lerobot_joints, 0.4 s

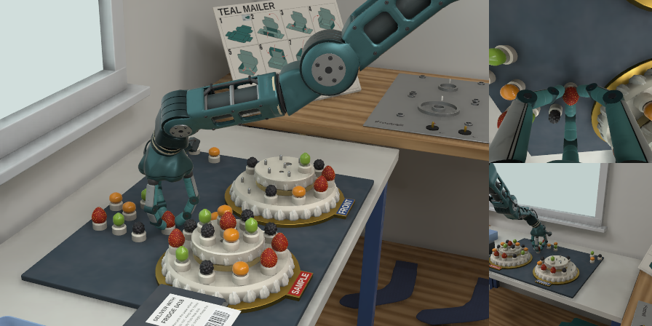R joints -29 40 35 -38 -55 -110, 574 208 42, 0 0 -100, -91 40 0, 22, tips 0 -19 152, 17 10 152, -16 9 152. Torso joints 829. Base. Camera -253 1100 684, 54 -74 -40, -81 -59 1
{"j1.pos": -28.8, "j2.pos": 39.9, "j3.pos": 35.2, "j4.pos": -38.4, "j5.pos": -54.9, "j6.pos": -110.3, "grip.pos": 15, "thumb_x.pos": 0.0, "thumb_y.pos": -19.3, "thumb_z.pos": 152.3, "index_x.pos": 17.4, "index_y.pos": 10.0, "index_z.pos": 152.1, "middle_x.pos": -15.9, "middle_y.pos": 9.2, "middle_z.pos": 152.3, "t1.pos": 828.6, "forward.pos": 0.0, "left.pos": 0.0, "turn_left.pos": 0.0}

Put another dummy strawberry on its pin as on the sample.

{"j1.pos": -24.4, "j2.pos": 32.9, "j3.pos": 55.9, "j4.pos": -37.5, "j5.pos": -73.5, "j6.pos": -108.3, "grip.pos": 5, "thumb_x.pos": 0.0, "thumb_y.pos": -9.7, "thumb_z.pos": 148.5, "index_x.pos": 5.5, "index_y.pos": 3.4, "index_z.pos": 146.6, "middle_x.pos": -3.9, "middle_y.pos": 2.2, "middle_z.pos": 146.3, "t1.pos": 828.6, "forward.pos": -0.2, "left.pos": 0.0, "turn_left.pos": 0.0}
